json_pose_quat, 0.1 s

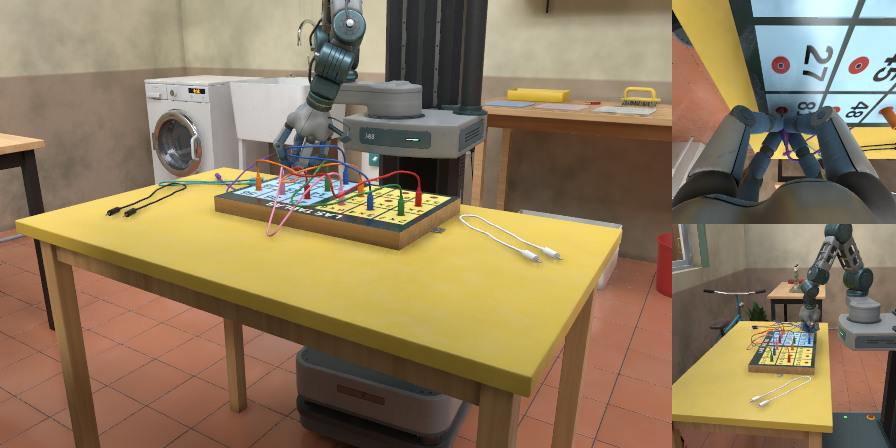R 298 -153 61, -4 -43 -90, 64 -71 31, 15, tips 0 -13 154, 11 0 153, 0 21 157, -17 0 156. Base. Camera 1447 556 349, -84 -44 -31, -46 89 -1
{"arm": {"position": [0.298, -0.153, 0.061], "rotation": [0.202, 0.919, 0.325, -0.095], "gripper": 0.015, "thumb": [0.000, -0.013, 0.154], "index": [0.011, 0.000, 0.153], "middle": [0.000, 0.021, 0.157], "ring": [-0.017, 0.000, 0.156]}, "base": [0.000, 0.000, 0.000]}

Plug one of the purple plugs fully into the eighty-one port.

{"arm": {"position": [0.299, -0.151, 0.060], "rotation": [0.184, 0.924, 0.326, -0.083], "gripper": 0.000, "thumb": [0.000, -0.010, 0.153], "index": [0.004, 0.000, 0.150], "middle": [0.000, 0.004, 0.149], "ring": [-0.003, 0.000, 0.149]}}
